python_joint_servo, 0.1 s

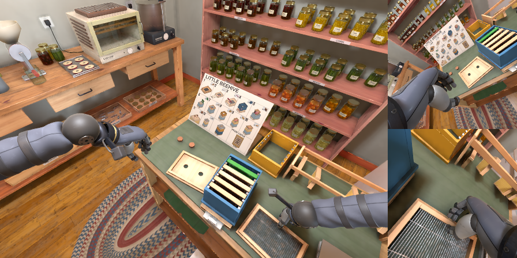R joints 57 68 -121 109 22 -53 134, 307 -375 829, -18 24 -95, 58 -76 -30, 15, tips 15 30 124, 24 60 125, 6 60 124, -9 40 62, -21 39 56. L joints 69 53 -79 115 64 -55 20, 501 128 1099, 0 0 -100, -71 71 0, 24, tips 15 -27 124, 21 -66 125, 4 -66 125, -12 -67 122, -28 -68 109. Torso joints 873. Base. Camera 130 -9 1586, 69 -8 -72, -12 -99 0
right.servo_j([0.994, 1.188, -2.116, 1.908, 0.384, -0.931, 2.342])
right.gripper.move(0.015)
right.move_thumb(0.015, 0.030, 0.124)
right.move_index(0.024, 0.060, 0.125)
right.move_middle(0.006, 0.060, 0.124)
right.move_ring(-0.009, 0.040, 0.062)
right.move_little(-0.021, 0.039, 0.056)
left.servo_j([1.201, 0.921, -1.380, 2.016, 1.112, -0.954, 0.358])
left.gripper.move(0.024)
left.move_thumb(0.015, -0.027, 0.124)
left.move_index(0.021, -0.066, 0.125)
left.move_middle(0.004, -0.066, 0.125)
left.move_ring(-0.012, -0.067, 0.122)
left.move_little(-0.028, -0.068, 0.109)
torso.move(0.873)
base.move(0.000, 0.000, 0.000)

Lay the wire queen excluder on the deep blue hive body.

right.servo_j([1.017, 1.220, -2.109, 1.954, 0.403, -0.953, 2.313])
right.gripper.move(0.000)
right.move_thumb(0.017, 0.048, 0.119)
right.move_index(0.022, 0.051, 0.122)
right.move_middle(0.006, 0.054, 0.122)
right.move_ring(-0.010, 0.040, 0.059)
right.move_little(-0.020, 0.040, 0.055)
left.servo_j([1.201, 0.922, -1.380, 2.018, 1.111, -0.953, 0.358])
left.gripper.move(0.023)
left.move_thumb(0.015, -0.028, 0.124)
